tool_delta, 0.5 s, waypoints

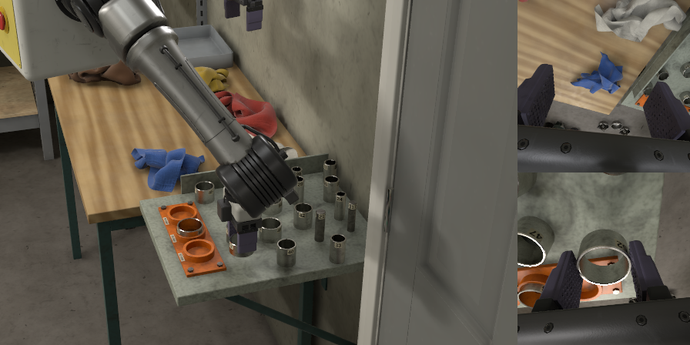R -26 993 1458, 0 100 0, 33 0 -94, 50. L -33 728 2023, 0 100 0, 51 0 -86, 94. Camera 1057, 0 50 87, 100 -1 0

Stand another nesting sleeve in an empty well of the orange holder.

R431456498500500499489 L500500500500500500500
